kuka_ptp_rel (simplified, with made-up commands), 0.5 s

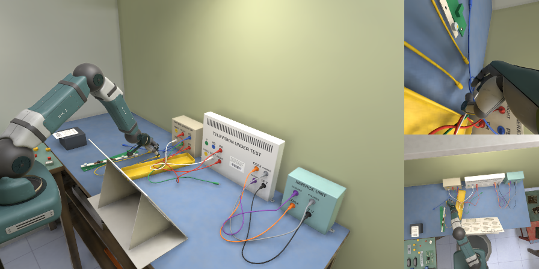R joints -20 54 99 -25 -55, 687 207 33, 57 -32 -76, 49 87 0, 9, tips 18 29 106, 18 64 108, 6 43 74. Torso joints 623. Base. Camera 16 -795 720, 63 65 -43, 73 -68 5

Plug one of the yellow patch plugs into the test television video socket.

PTP_REL {A1 -0.45, A2 4.21, A3 -2.17, A4 -2.07, A5 -0.02}
GRIP(9.1)
